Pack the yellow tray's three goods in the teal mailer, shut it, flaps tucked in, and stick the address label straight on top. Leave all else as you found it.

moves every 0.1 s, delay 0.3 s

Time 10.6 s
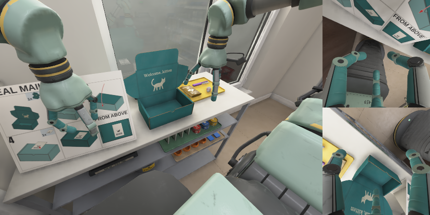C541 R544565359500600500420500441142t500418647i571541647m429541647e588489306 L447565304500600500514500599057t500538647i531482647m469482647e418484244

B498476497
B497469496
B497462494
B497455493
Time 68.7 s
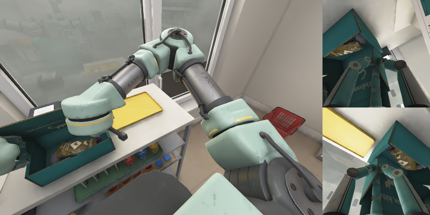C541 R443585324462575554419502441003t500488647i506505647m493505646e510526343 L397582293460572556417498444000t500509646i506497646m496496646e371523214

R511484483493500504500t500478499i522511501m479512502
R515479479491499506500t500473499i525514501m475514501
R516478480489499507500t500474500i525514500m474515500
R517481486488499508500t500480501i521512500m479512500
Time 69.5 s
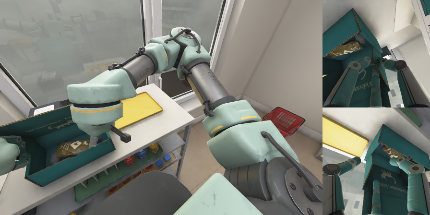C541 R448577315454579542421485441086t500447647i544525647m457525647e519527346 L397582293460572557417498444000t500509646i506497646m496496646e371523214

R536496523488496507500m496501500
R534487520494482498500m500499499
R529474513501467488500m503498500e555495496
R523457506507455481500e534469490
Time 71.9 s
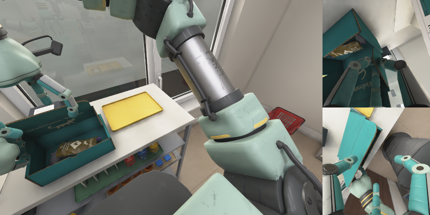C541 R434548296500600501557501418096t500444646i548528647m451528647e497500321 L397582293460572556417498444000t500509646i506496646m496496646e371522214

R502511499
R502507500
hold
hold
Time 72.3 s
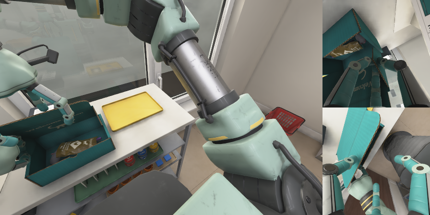C541 R432552295500600501557501418096t500444646i548528647m451528647e496503322 L397582293460572556417498444000t500509646i506497646m496496646e371522214

hold
hold
hold
R501499500 Lt500487493i485509489m515510489
L502499500t500498499i497502499m503502499
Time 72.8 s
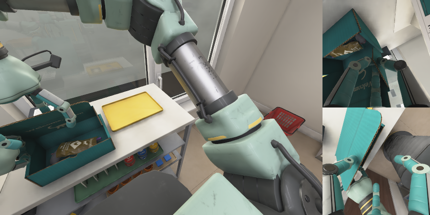C541 R432553295500600501557501418096t500444646i548528647m451528647e496503323 L397582293460572556417498444000t500510646i506496646m495495646e371523214

L503499501t500501500i501499500m499500500
R501499499 L504499501t500503500i502499500m498499500
L504498500500500499500t500503499i503498499m498499499
L506497497500500497500t500505500i506497500m494496500
L511494489499500493500t500515499i513492500m486493500
L515490481499500490500t500521499i520489501m479489501
L517486477499501487500t500525500i524486501m475487501
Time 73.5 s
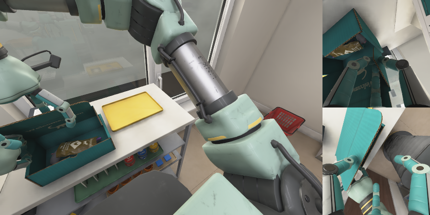C541 R432553295500600501557501418096t500444646i548528647m451528647e496503322 L398582293460572556417498444006t500514646i509495646m493494646e371522214

L515484477500501485500t500527500i526485500m474486500
L509486480500501485500t500527501i526485500m474486500
L500489483501500486500t500520500i521488499m479488499
L488493483502500486500
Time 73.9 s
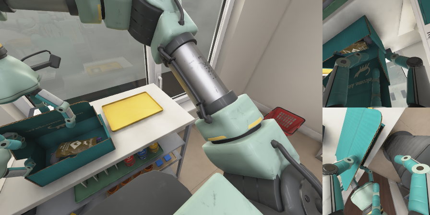C541 R432553295500600501557501418096t500444646i548528647m451528647e496503322 L403579286471577556418509444063t500542646i533481647m467481647e370524206

L478495481503501487500i506497500m491495499e494527443
Rt500502501 L470497477504501486500i502499500m494497499e497532434
R502501499t500503501 L466496477504501486500e502530436
R506505494 L471492485501502486500m499500500e503522457
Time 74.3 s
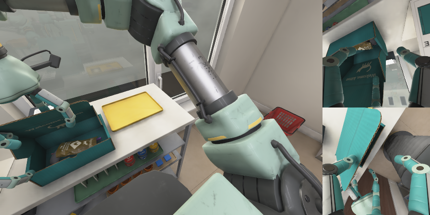C541 R432553295500600501557501418097t500442646i548528647m451528647e496503322 L402576281482580557420522444105t500561646i552470646m449470647e368528197

R510511489 L477485497497504487500m501501500
R514517484t500502500 L480476510494505488500
R515521481 L480470519492506488500
R516526479 L479469525492506488500
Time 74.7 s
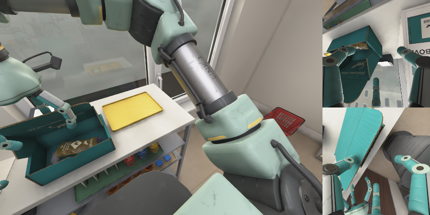C541 R433554294500600501557501418096t500444647i548528647m451528647e496504323 L392575275496580560423536447109t500561646i554469647m445468646e368537177

R516530478 L480474529492506488500
R516533478499499500500 L487486538492505488500
R516536479 L498498549492505489500
R514537481 L513509565492505489500
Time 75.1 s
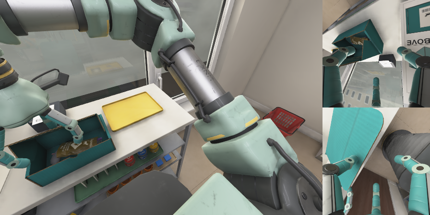C541 R438563287500600502557502418095t500445647i548528647m451528647e495509326 L384566282514585552426543449108t500561646i553469647m446468646e367533184

R513538484 L526516577492505489500
R511537487t500500499 L536519582492505488500e516502594
R509536490 L540521579493505489500e523506593
R507532492 L543520572495504491500
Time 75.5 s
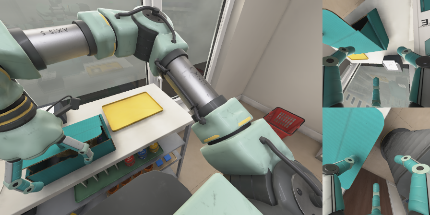C541 R442576281500600501558501418095t500445647i548528647m451528647e493516329 L386567301529586542429548449108t500561646i553469647m446468646e368530207

R506527493t500501500 L544519566497503494500
R504517495 L543518559498502496500
L541519551499501497500
L531520537499501498500
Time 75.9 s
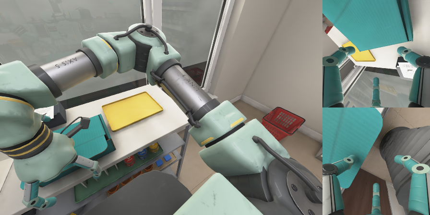C541 R444586278500600501558501418096t500443646i548528647m451528647e490522330 L397573323540585534432552449108t500561646i553469647m446468646e373531230

Rt500502501 L521520523
L510514510500500499500
hold
Rt500502500
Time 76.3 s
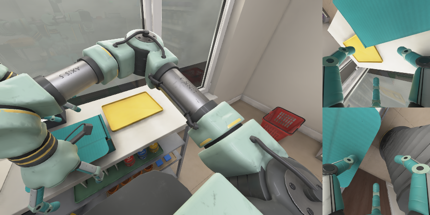C541 R445589277500600501558501418096t500443646i548528647m451528647e489525330 L409581340544584531433554449108t500561646i553469647m446468646e383536251

hold
hold
hold
hold
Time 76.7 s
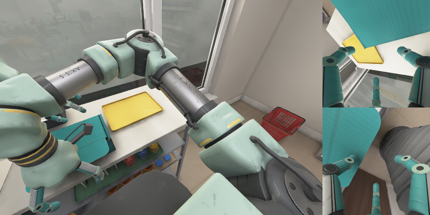C541 R445589277500600501558501418095t500445647i548528647m451528647e489525330 L410583341544584531434554449108t500561646i553469647m446468646e384538252

R501500500
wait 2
R502502498500501500500t500499500 L505506498
R503503496 L508512497
R503506495 L508516496
R503509496 L506513496
R502516498 L504508496
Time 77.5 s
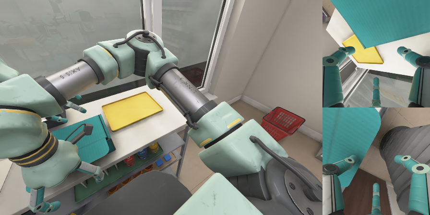C541 R445589277500600501557501418095t500445647i548528647m451528647e489525330 L411584341544584531434554449108t500561646i553469647m446468646e384538252

R502522499t500501500 L503504497
R500526501 L503501498
R499527504
R496526507
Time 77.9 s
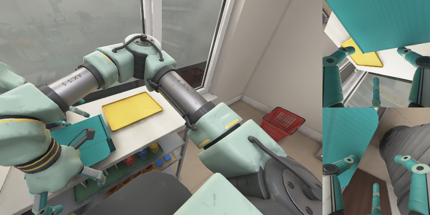C541 R445593276500600501557501418096t500443647i548528647m451528647e488527330 L412588340544584532434554449108t500561646i553469647m446468646e382541251

R496523508
R500516502501500501500
R506509492503500502500t500495501
R512501483504500503500 L501499499
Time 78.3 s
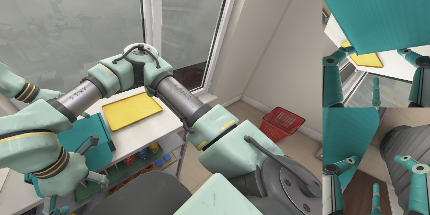C541 R444603278500600502557502418093t500448646i548528647m451528647e486534332 L413589340544584532433554449108t500561646i553469647m446468646e382541251

R515494478506500504500t500495500
R515486479507500505500
R513480483507500505500 Lt500501500
R508477490506500504500t500501500
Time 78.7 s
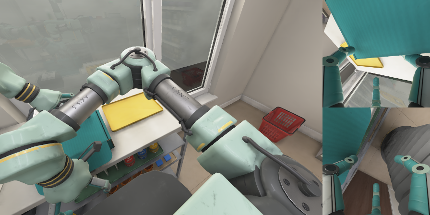C541 R447604274496600506557507418096t500443647i548528647m451528647e484533329 L413589340544584531433554449108t500561646i553469647m446468646e382541251

R503477496505500504500t500502500 Lt500501501
R501484500
R501491500502500501500
Rt500501500
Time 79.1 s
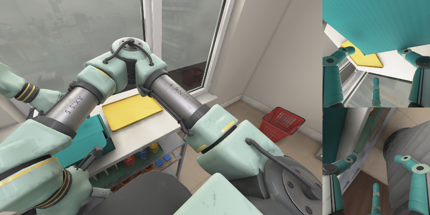C541 R450598270491599514556516419097t500442647i548528647m451528647e482526325 L413589340544584531433554449108t500562646i553469647m446468646e382541251

R501498500
hold
R501499500
R501495502500499501500 L500499499t500500499
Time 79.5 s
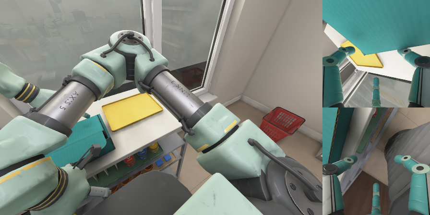C541 R449596270490598515556518419096t500443647i548528647m451528647e482524324 L413589340544584531433554449109t500562647i553469647m446468646e382541251

R500487505501498501500 L498499499500499501500
R498483508502498502500 L497499499
R495487510
R492495514
R488502519
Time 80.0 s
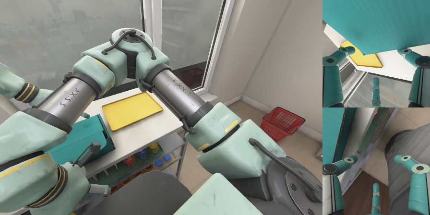C541 R449593272489598516557519420096t500444647i548528647m451528647e484522324 L412589340544584532434554448109t500562646i553469647m446468646e382541250

R485506523 L501499500500500501500
R483508526 L502499499
R481507527499500499500t500494500 L504499498
R482505527496500497500t500491500 L504499497499500500500
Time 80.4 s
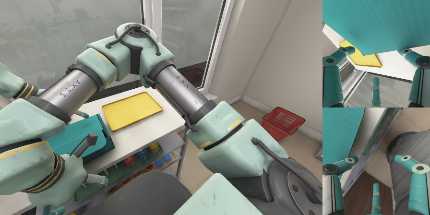C541 R445593277489598517557520421092t500449647i548528647m451528647e486522326 L411589340543584532433554449109t500563646i553469647m446468646e382541251

R483501525493500495500t500490500 L504499497t500499501
R484496524490500494500t500490500
R487490520491500494500t500491499
R491483514 Lt500498500
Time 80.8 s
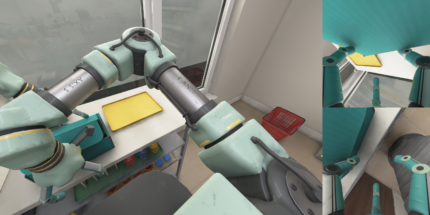C541 R439595285491599514558516420094t500447647i548528647m451528647e489524330 L411589340542585532432553450109t500563646i553469646m446468646e382541250

R495481507499500500500t500493499 Li503502501
R498481503505500504500 L504500498
R500487501509500507500 L504500498500500502500
R500493500511500508500 L504502498500501503500i503504500
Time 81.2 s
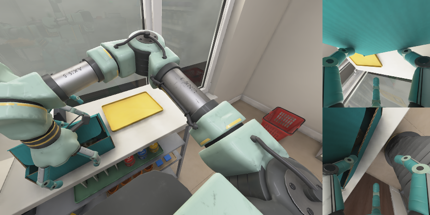C541 R436592290497600506559506419096t500443646i548528647m451528647e491525331 L411589340543584532432554449108t500562647i552467646m446468646e382541250

R501503499512500509500 L505504497500503505500
R501514499513500510500 L507506497501505508500
R502522498514500510500 L508507496501506510500t500501500
R503526497514500510500 L508508496501506512500i508509501
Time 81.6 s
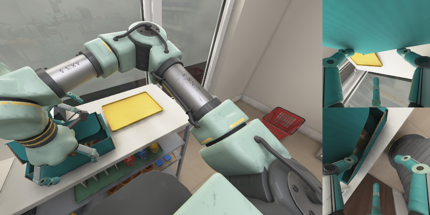C541 R435589291490598516558519421096t500444647i548528647m451528647e491520330 L411588340543585532432553450107t500561647i550464646m446468646e382540251

R503522497512500509500 L508508497500506511500i509510501
R502515497508500507500 L507508497500505510500t500501499i510511501
L506508498499503508500t500501499i511511501
R501501499 Li512512501
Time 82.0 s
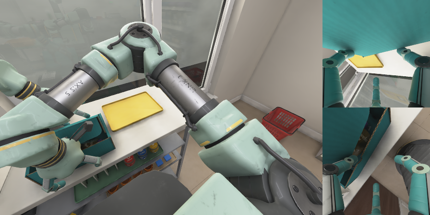C541 R436597290480593530555536425096t500444647i548528647m451528647e487521327 L413588339537588530424547455107t500561647i548464646m446468646e383538251

Lt500501500i514513501
L503508498
R501497500502500501500 Li516513500
Li516513500
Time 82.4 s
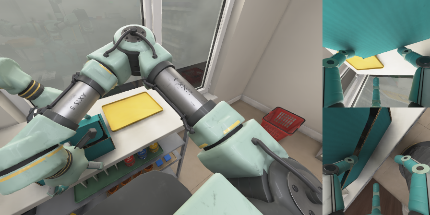C541 R436600290477592532554540426095t500445647i548528647m451528647e485522326 L413588339534589529422544456107t500562646i548465646m446468646e384536252

Li516511499
R500497500501500501500t500492500 Lt500499500i516512499
Li517512499
R499496499500500501500t500491499 Li517513499
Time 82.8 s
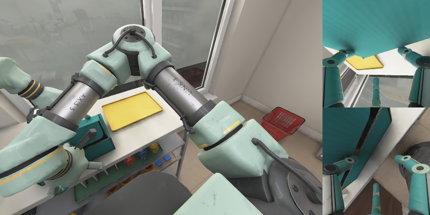C541 R436600290477591533554541426095t500445647i548528647m451528647e485522326 L413588339534589529422544455108t500563646i549465647m446468646e384536252

R498496499499500500500 Li516514499
R496495498498500499500t500490499
R495494497497501498500t500490499 Li509515499
R494493497497501498500 Li505514499
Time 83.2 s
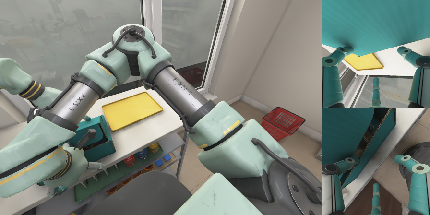C541 R436599290477592532555540426095t500445647i548528647m451528647e485522326 L413589339534590529422544455112t500562646i558467646m446468646e384536252

R494493497497501499500 Li501515500
R496494498 Li498512501
R497495498 Li496510501
Li495509501
